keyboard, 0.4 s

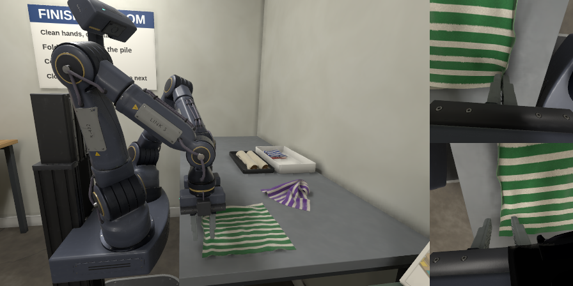R -24 365 531, 4 100 0, 99 -4 14, 33. L -32 381 676, 5 100 1, -99 5 -15, 2. Base. Camera 401, 0 22 97, 100 -1 0

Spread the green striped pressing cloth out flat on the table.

R> d1 f13 j1 L> z2
